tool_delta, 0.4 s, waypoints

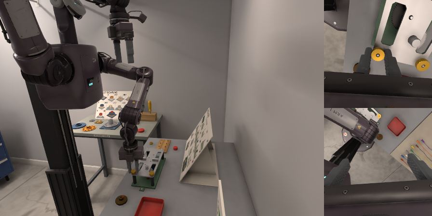R -142 16 680, 0 100 0, 54 0 -84, 110. L -167 537 725, 0 100 1, 100 0 -5, 24. Base. Camera 622, -2 30 95, 100 5 0

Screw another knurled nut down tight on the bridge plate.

R500500500 L500500500500499502510 B500500500
